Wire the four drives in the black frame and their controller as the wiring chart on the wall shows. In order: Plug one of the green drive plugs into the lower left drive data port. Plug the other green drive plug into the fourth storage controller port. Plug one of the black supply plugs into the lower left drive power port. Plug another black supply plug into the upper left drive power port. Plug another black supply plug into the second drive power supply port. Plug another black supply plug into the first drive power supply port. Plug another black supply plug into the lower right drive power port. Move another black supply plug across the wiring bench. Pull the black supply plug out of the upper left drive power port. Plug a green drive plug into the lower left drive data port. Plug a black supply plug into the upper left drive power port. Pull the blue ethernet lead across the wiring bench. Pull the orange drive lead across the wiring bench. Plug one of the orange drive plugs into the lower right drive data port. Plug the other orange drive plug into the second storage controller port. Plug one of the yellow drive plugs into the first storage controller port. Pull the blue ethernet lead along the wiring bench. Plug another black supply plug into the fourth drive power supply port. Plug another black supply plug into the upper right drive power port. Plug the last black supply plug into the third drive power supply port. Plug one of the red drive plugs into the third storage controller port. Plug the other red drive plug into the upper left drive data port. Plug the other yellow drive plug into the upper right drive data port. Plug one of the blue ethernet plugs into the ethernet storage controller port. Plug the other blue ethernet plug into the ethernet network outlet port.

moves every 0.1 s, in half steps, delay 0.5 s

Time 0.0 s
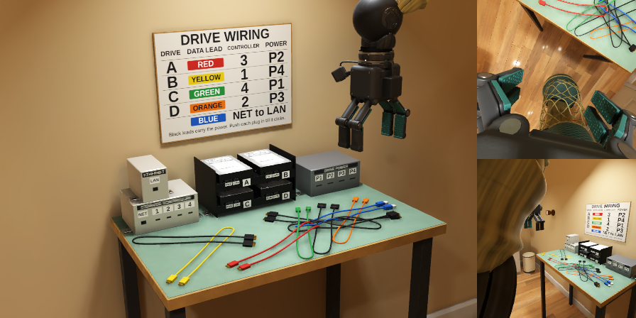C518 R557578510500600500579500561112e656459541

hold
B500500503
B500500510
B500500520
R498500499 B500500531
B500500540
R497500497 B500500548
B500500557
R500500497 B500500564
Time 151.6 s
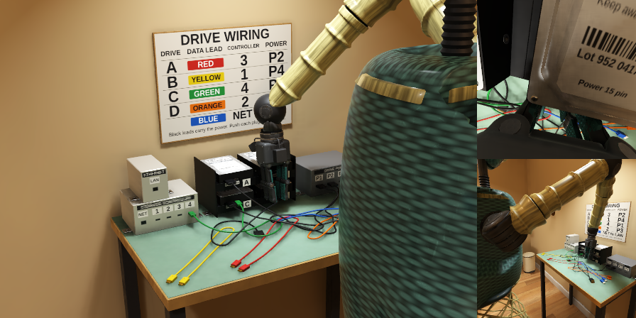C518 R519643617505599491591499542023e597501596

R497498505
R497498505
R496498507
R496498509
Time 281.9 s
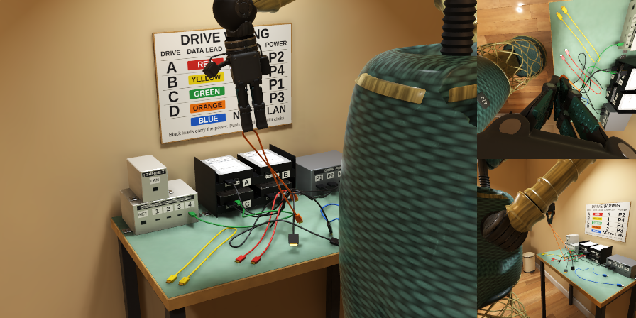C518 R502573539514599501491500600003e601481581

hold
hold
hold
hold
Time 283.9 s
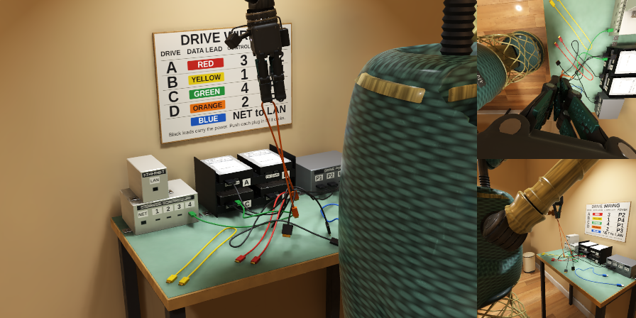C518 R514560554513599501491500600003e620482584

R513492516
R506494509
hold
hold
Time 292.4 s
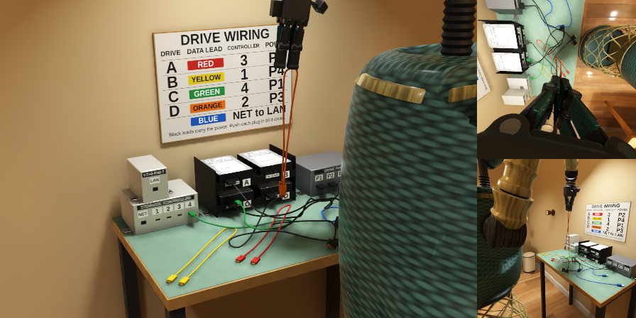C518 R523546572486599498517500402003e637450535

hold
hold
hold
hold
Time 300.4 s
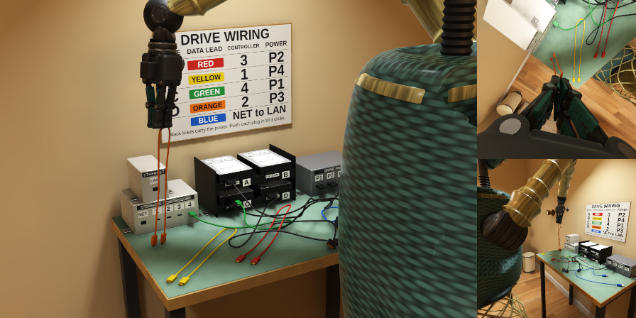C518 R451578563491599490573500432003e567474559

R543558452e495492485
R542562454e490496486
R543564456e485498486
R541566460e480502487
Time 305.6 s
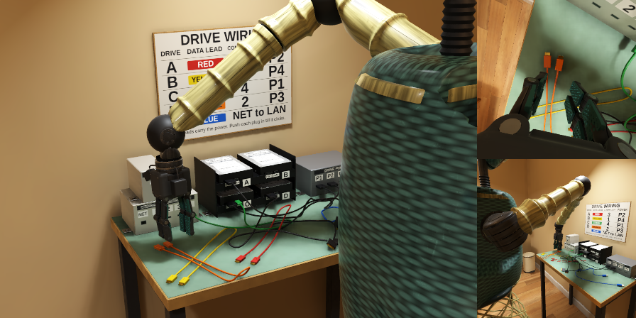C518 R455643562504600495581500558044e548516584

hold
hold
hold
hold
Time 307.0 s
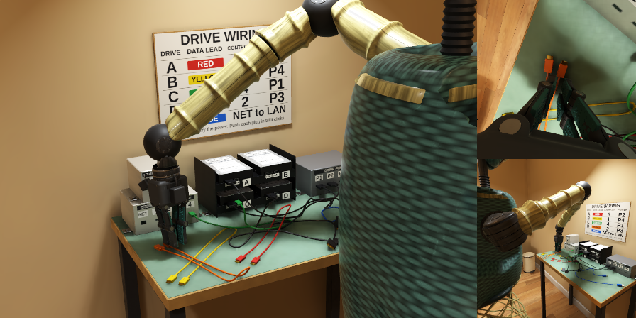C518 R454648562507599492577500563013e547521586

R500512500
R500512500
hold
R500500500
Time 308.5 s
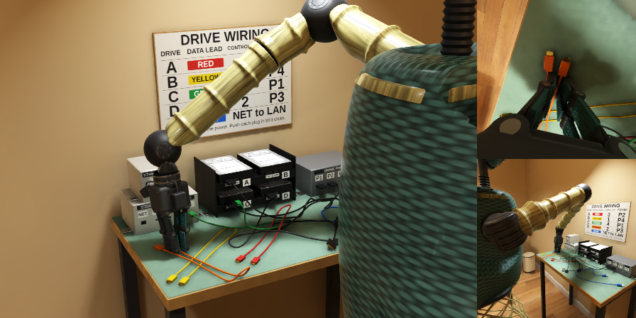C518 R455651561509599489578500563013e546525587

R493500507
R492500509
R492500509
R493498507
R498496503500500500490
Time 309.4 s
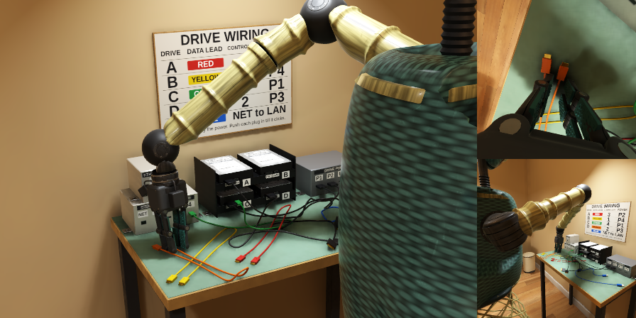C518 R454651563509599489578500563022e546525587

hold
hold
hold
R502472501
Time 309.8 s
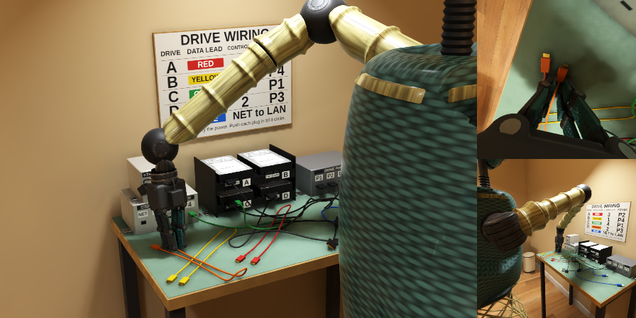C518 R453651563509599489578500563014e546525587

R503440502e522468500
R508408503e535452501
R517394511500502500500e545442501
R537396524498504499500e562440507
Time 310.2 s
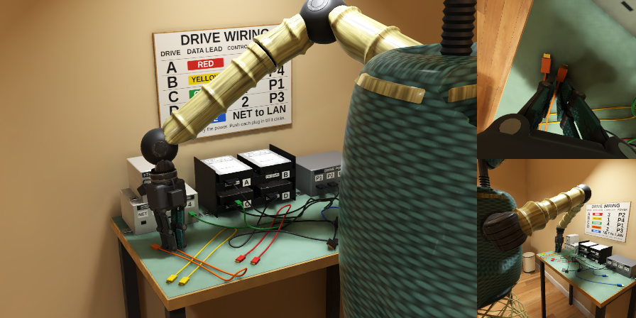C518 R453651563509599489578500563013e546525587

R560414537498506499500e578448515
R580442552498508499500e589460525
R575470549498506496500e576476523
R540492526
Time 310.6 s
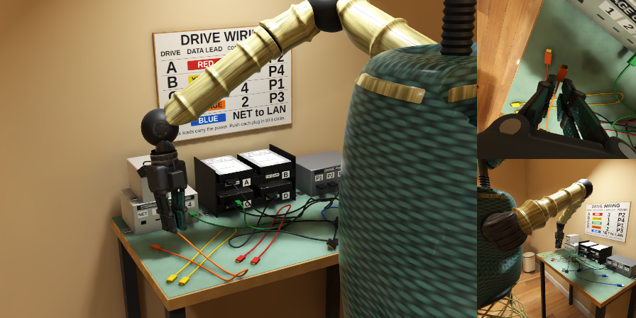C518 R455636564508599489578500563014e550519587

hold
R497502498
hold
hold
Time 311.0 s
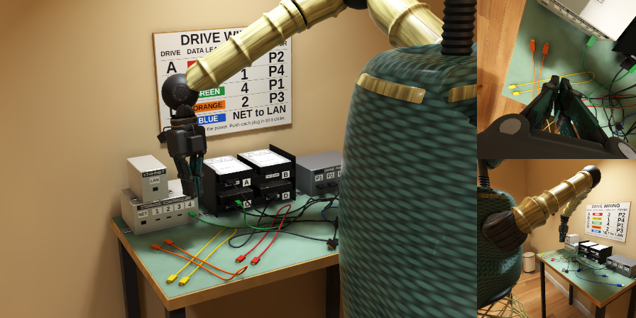C518 R468620572508599488581501559004e567507589

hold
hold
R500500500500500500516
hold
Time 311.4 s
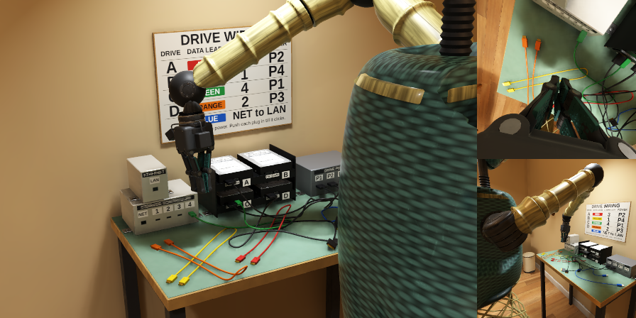C518 R471619574509599488581500559004e571506591

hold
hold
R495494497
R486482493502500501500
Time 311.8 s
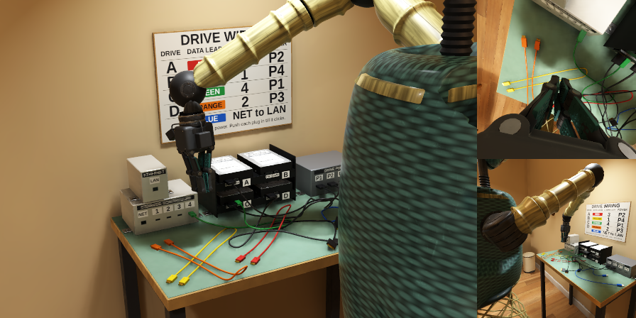C518 R471619574509599488581500559004e571506591

R471486486505500503515
R447524475508498505500e448510481
R431568470510498507523e425532480
R437598473508498505500e419544481
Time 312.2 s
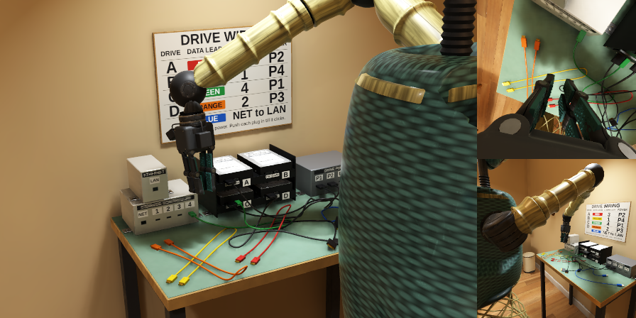C518 R471619574509599488581500559020e571506591

R454600479506500506500e432546487
R474588488504500505500e451544494
R489570495e468536498
R494550498e481526500
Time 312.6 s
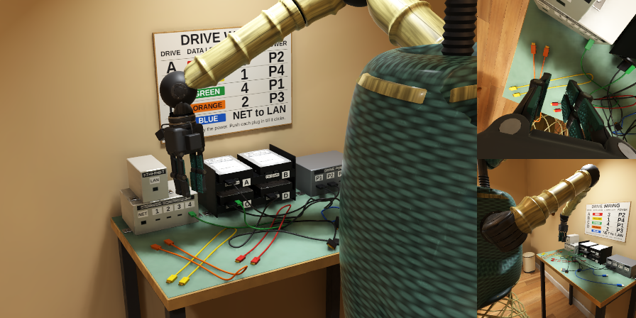C518 R462621570506599492580500560039e565505588

R498532499e490516501
hold
R500502500
hold
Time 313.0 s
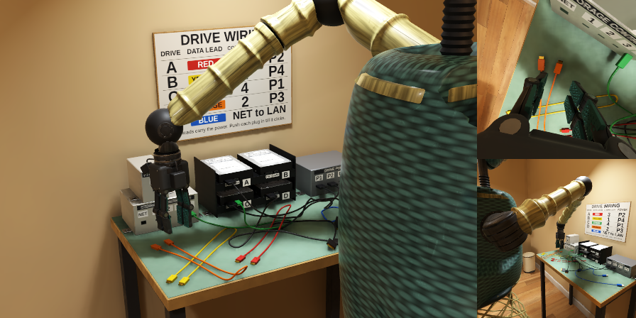C518 R454641567504600496580499560043e550515585

hold
hold
hold
hold
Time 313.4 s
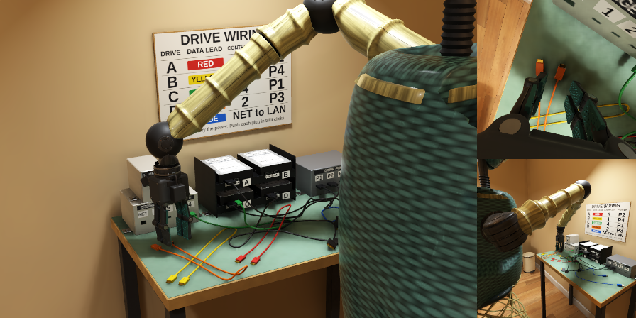C518 R453647567504600496580500560043e547519585

hold
R499502497500500500477
R501506496498500499500
R501510496498502499500
R499510497498502499500
R499510497
R500510500
R500508500
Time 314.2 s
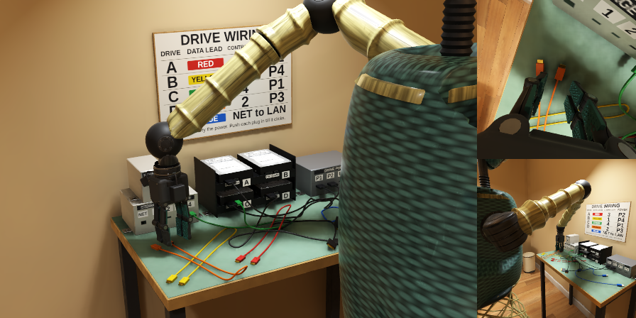C518 R453647567503600496580500560041e547519585

R500504500
hold
R500500500500500500488
hold
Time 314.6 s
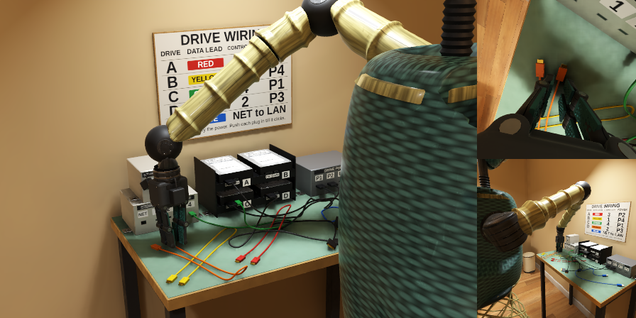C518 R453650566504600495581500559020e546521585

hold
hold
hold
hold
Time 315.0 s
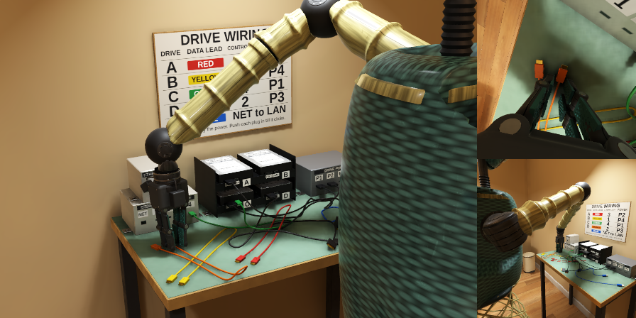C518 R453651566504600495581500559020e546522585

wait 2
R501478498
R503454499e519474500
R505428503e528464501
R510414507e536454500
R520410513500502500500e547450502
R533418519498502499500e555454507
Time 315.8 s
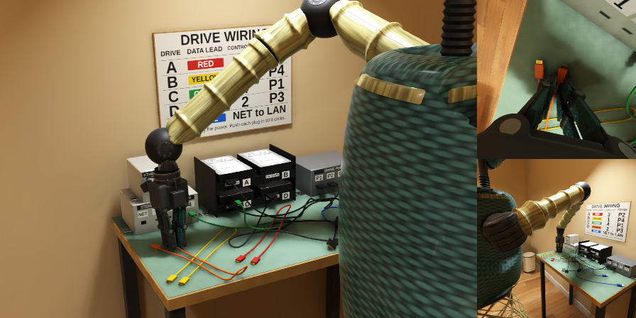C518 R453651566504600495581500559013e546522585

R553438532498504499500e567460515
R570460543498506499500e574470522
R579478547498506499500e579478525
R581486548498506496500e576484526
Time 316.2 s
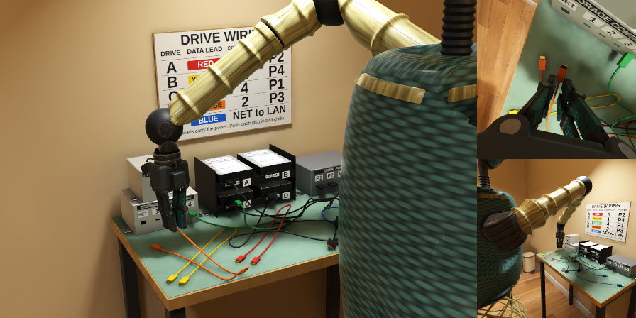C518 R454637567504600495581500559013e552514585

R580490550498506496500e576488523
R580494550499506497500e577490521
R583498549498506499500e578494520
R581496548498506499500e576494519
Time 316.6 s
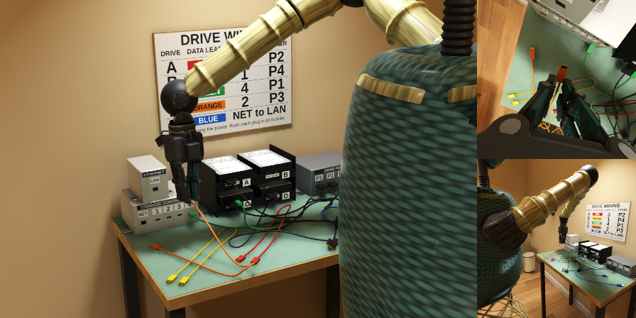C518 R465623573503600494582500557013e566505588

R580500550499506497500e576498516
R580504550499506497500e574502515
R580508550499506497500e574506515
R577512550498506499500
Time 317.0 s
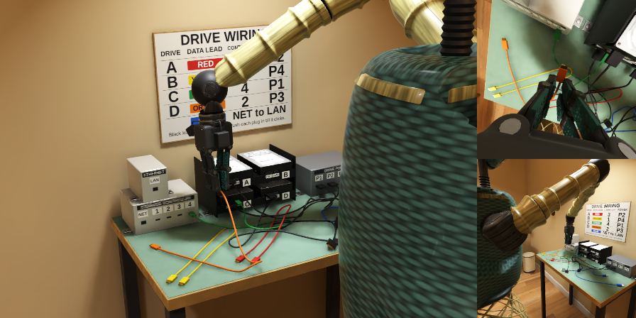C518 R483621584504600493585500553013e583502593

R574522551498506499500
R570530550498506499500e557520516
R563544550499504497500e546528518
R554556549499504497500e533534519
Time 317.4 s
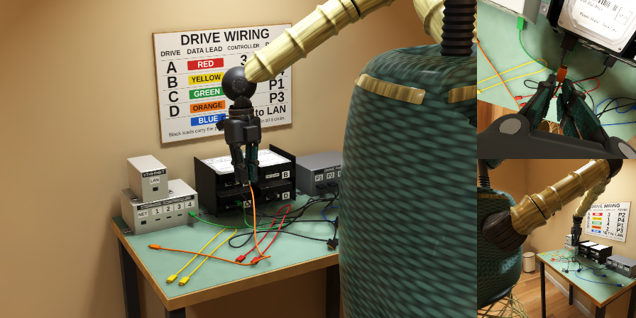C518 R501621595505600491587500549013e601501597

R535554537e515532517
R521548526500502500500
R507536514
R503524509
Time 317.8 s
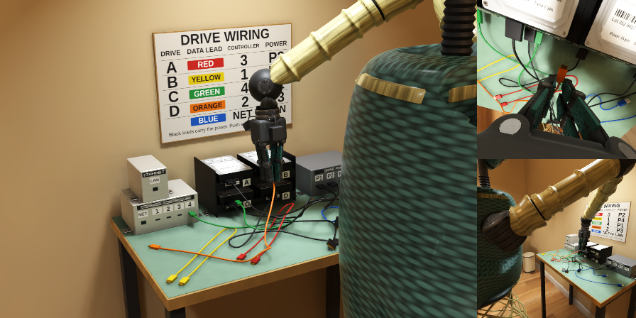C518 R517626606504599490589501545013e615504600

R499512504
R500504500
hold
hold
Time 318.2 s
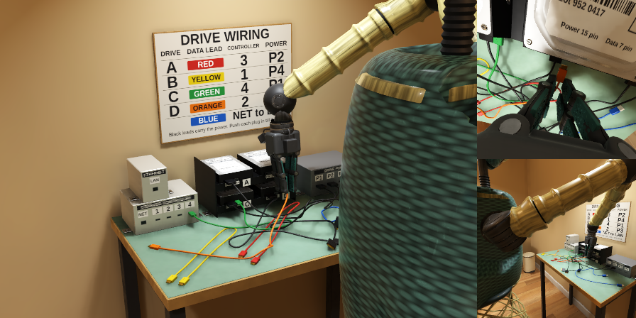C518 R526637614505599488590500543013e620511604

hold
hold
hold
hold
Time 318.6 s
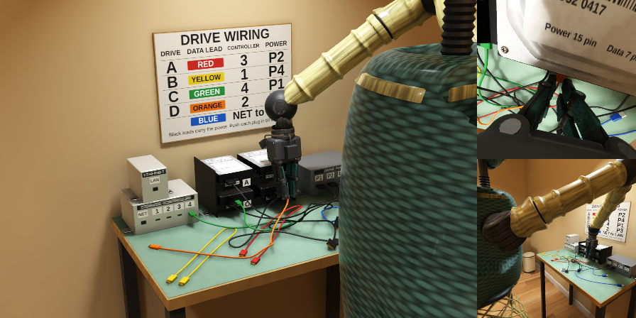C518 R526641616505599489590500543013e619513605

hold
hold
hold
hold
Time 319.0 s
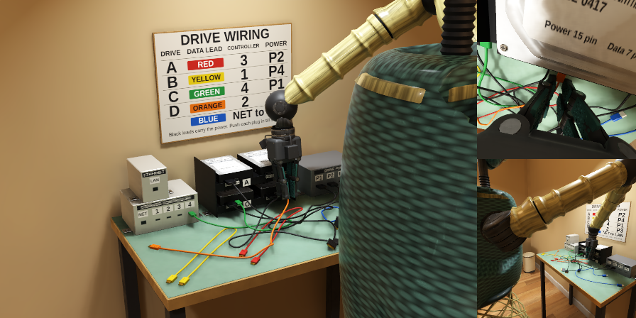C518 R526641615505599489590500543013e619513605

hold
hold
R495500508
R490500512
R491502511
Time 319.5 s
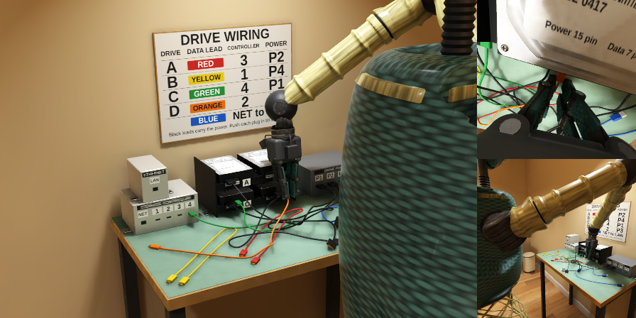C518 R526641615505599489590500543013e619513605

R495506508
R497506505
R497504505
R497502505
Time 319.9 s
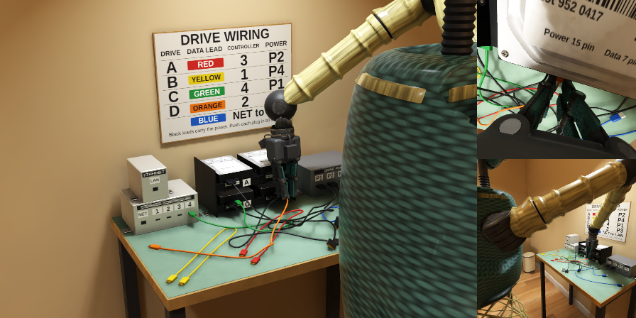C518 R526641617505599489590500543013e619513605

R498502506
R496500509e501506503
R493500510e499506502
R491500513e497504501
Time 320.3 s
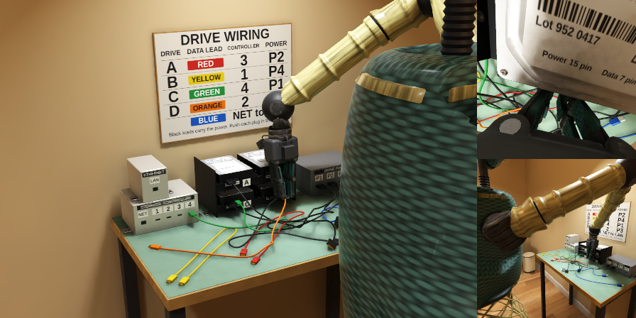C518 R524642618505599489590500543013e617514606

R494500513e499502502
Re499500502
R495500511
hold
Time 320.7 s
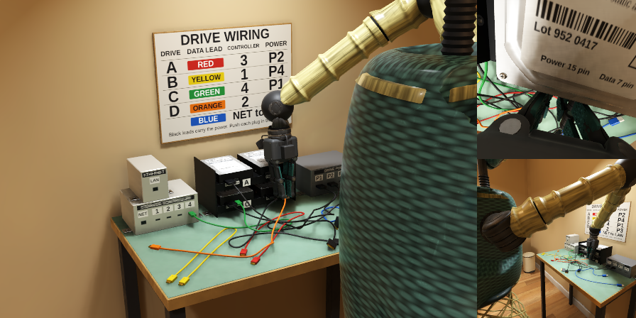C518 R524642619506599488590500543013e617515606

hold
R499500502
R501500496
R502500494
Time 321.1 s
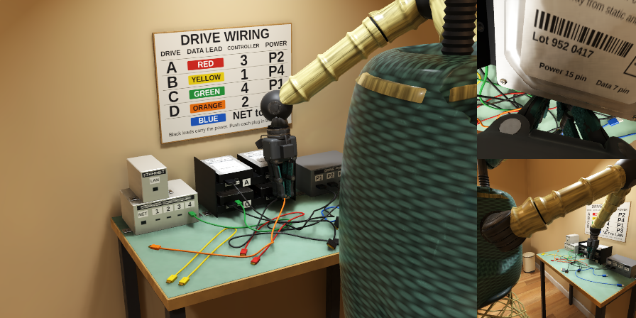C518 R524642619506599487590500543013e617515606

hold
R501498496500500500500
hold
hold
R499498497500500500510
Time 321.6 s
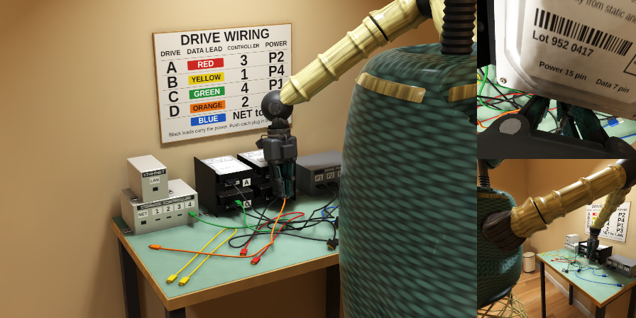C518 R524642619505599489590500543013e617514606

R501498496500500500505
R505498484
R512502474502500501500e512492496
R510512480513500506500e508484491
R504520491521500509500e494476487
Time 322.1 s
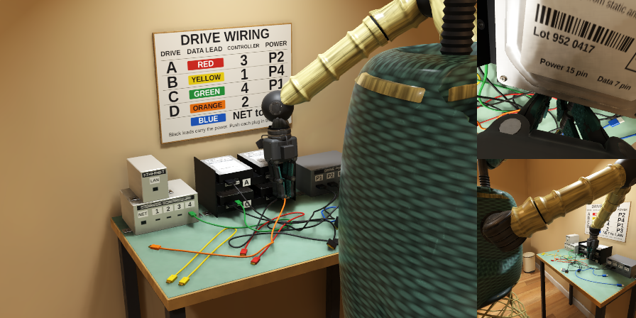C518 R524642619505599489591500542013e617514606

R499514497516500505500
hold
hold
R500500500500500500490
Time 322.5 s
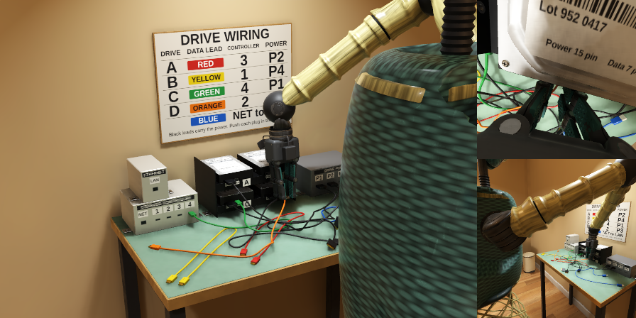C518 R525642616504599490591500542018e618513605

hold
hold
R499500502
hold
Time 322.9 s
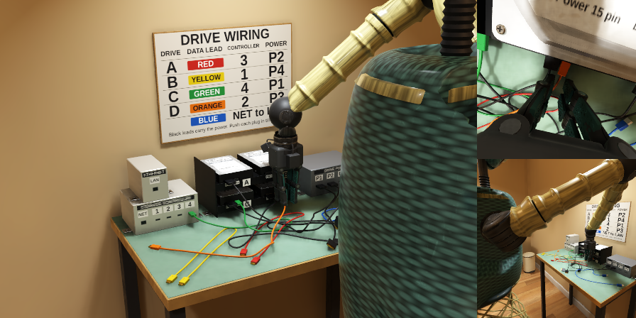C518 R526645615500600500591500542018e617509603

R497500505
R495500511
R494500513
R492498516
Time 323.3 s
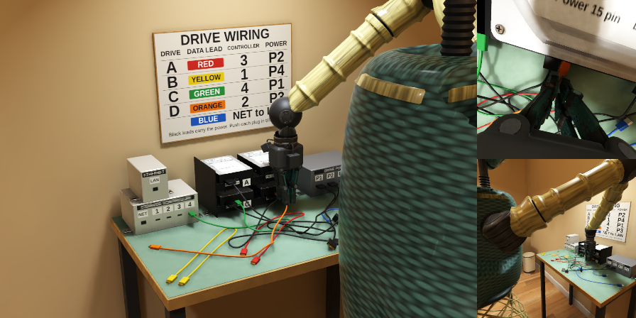C518 R526645615500600500591500542006e617509603

R491498518
R490498520
R490498520
R490498520
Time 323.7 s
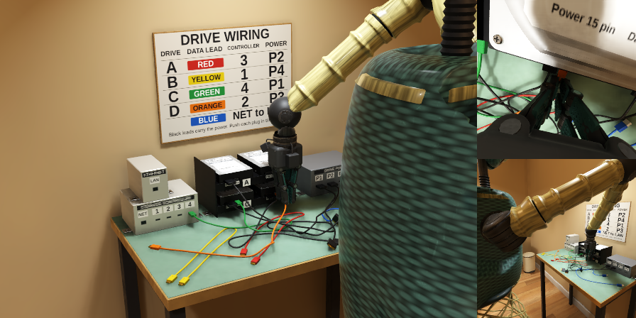C518 R525645616501600500591499542007e616510603

hold
hold
R495494508489500498500
R499488497479500491507e515528514
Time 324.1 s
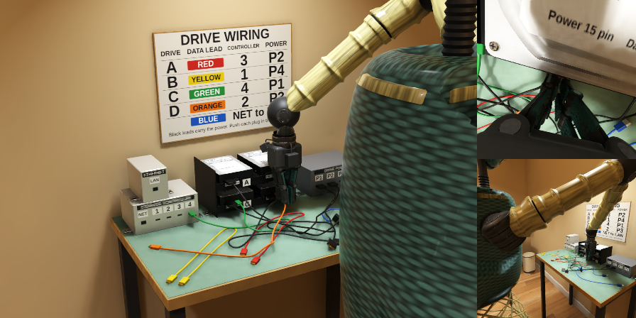C518 R525645616502600499591499542007e616511604

R502494494484500495500e510522511
hold
R499496497500500500500
R498500499
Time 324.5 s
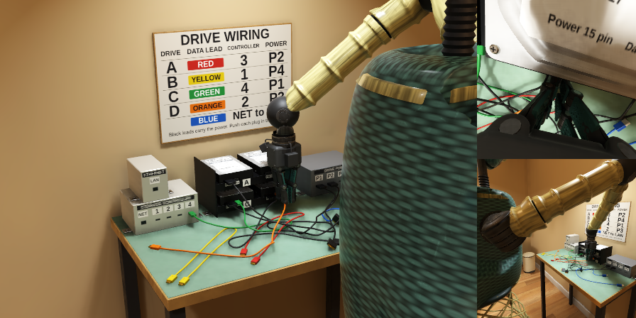C518 R525644617502600497591499542006e616511604

R500510500
R502516501500500500495
R500510500
hold
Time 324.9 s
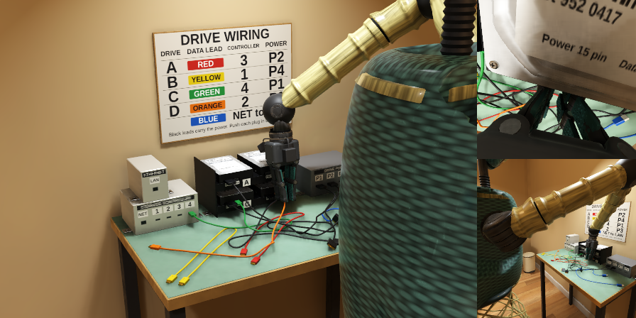C518 R525643616506599488591500542014e617515606

hold
hold
R498500503
R495500508
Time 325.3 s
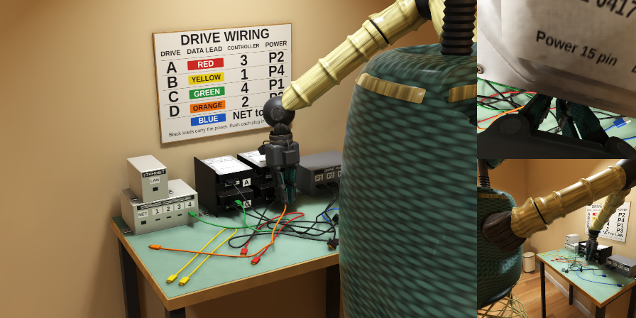C518 R525645616506599487591500542007e616516606

R496496507
R496494507
R496492507
R495492508
R493494510
